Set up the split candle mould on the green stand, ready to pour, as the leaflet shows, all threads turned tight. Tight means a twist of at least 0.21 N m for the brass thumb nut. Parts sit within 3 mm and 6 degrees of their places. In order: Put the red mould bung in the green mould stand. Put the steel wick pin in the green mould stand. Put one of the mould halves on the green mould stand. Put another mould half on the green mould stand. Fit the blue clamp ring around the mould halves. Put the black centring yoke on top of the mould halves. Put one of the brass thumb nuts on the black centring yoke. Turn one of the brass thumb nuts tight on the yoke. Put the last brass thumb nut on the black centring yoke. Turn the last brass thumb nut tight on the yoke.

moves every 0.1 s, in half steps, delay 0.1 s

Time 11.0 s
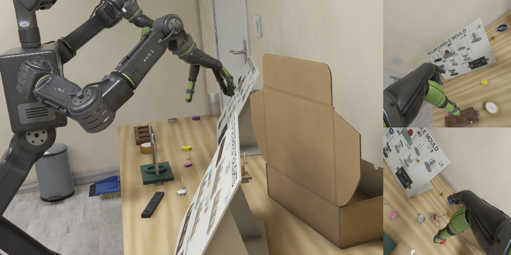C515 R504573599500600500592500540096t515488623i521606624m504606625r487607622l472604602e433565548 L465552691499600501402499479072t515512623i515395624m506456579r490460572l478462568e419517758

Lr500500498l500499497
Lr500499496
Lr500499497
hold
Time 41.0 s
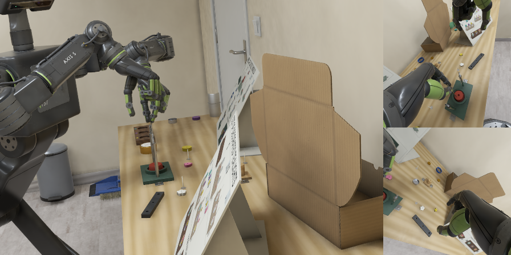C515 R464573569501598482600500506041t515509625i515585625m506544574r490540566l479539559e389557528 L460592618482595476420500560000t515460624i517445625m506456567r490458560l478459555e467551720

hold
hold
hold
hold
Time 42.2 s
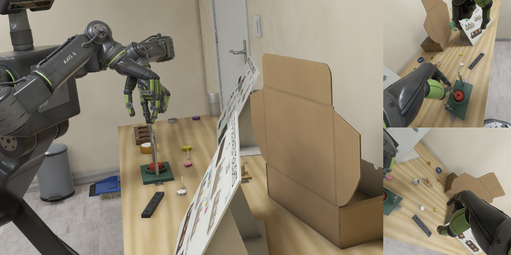C515 R464573569501598482600500506041t515509625i515585625m506544574r490540566l479539559e389557528 L460592618482595476420500560000t515460624i517445625m506456567r490458560l478459555e467551720

L497500495
L497500492
L498500490
L498500490
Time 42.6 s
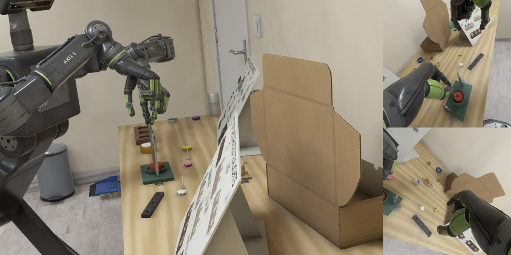C515 R464573569501598482600500506041t515509625i515585625m506544574r490540566l479539559e389557528 L460593616482595476420500560000t515460624i517445625m506456567r490458560l478459555e467552718

L499502492
L498504496
L500504500
hold
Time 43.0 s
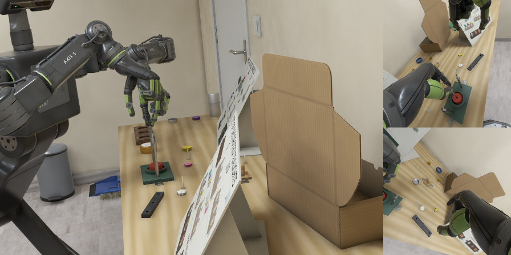C515 R464573569501598482600500506041t515509625i515585625m506544574r490540566l479539559e389557528 L460594615482595476420500560000t515460624i517445625m506456567r490458560l478459555e468552716

L500502503
L499502502
L499504502
hold
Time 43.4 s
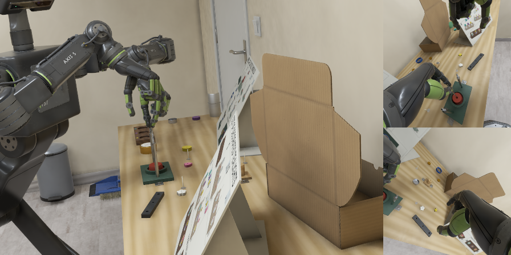C515 R464573569501598482600500506041t515509625i515585625m506544574r490540566l479539559e389557528 L460594615482595476420500560000t515460624i517445625m506456567r490458560l478459555e468553717

L499504502
L497506500
L497508500
L499510502
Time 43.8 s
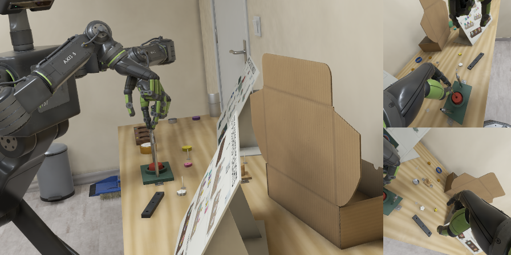C515 R464573569501598482600500506041t515509625i515585625m506544574r490540566l479539559e389557528 L460596615482595476420500560000t515460624i517445625m506456567r490458560l478459555e468554716

L499510502
L499508502
L499508502
L499506502
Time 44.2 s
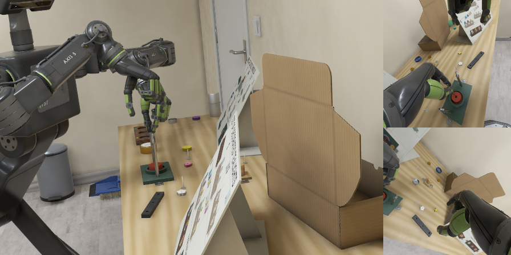C515 R464573569501598482600500506041t515509625i515585625m506544574r490540566l479539559e389557528 L460599615482595476420500560000t515460624i517445625m506456567r490458560l478459555e468555716

L499504502
L499502502
L499502502
hold
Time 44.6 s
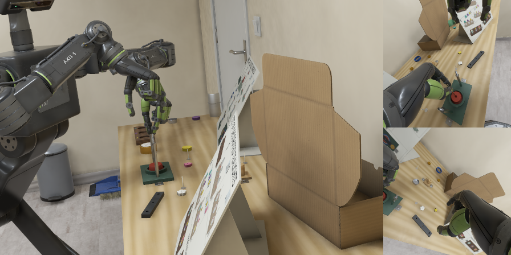C515 R464573569501598482600500506041t515509625i515585625m506544574r490540566l479539559e389557528 L460600615482595476420500560000t515460624i517445625m506456567r490458560l478459555e468556717

L499498502
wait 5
Lt500496499i500504499m500500501
Lt500498500i500502500
Lt500501500i500499500m500500499
Lt500503500i500497500m500500499
Lt500505499i500495499
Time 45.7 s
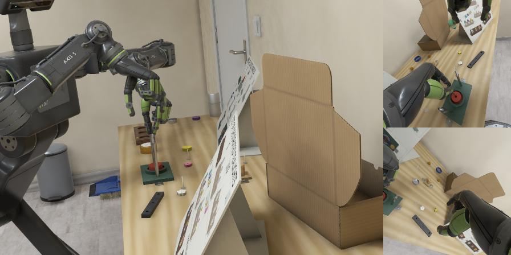C515 R464573569501598482600500506041t515509625i515585625m506544574r490540566l479539559e389557528 L460600615482595476420500560000t515461625i516444626m506456567r490458560l478459555e468556717

Lt500512500i499489500m500500502r500500502l500500501
Li499491500r500502503l500500502
Lt500507500m500500502r500501504
Lm500500502r500501503l500500502
